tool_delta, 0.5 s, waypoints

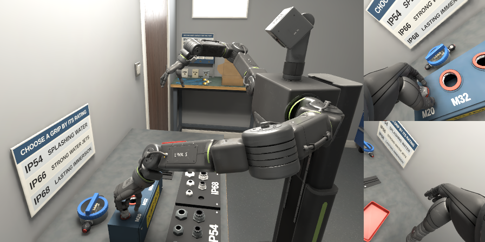R -41 275 1136, 0 100 0, -99 0 -10, 81, tips 13 -10 103, 18 89 104, 3 90 105, -11 90 102, -24 88 86. L -154 506 555, 1 100 0, 100 -1 5, 19, tips 12 -17 104, 13 -60 105, 6 -36 62, -8 -34 55, -18 -33 50. Base. Camera 590, 0 38 93, 100 -1 0

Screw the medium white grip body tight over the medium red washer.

R501499500 L485492496501500475500t500500500i500500500m500500500r500500499l500500500 B500500500
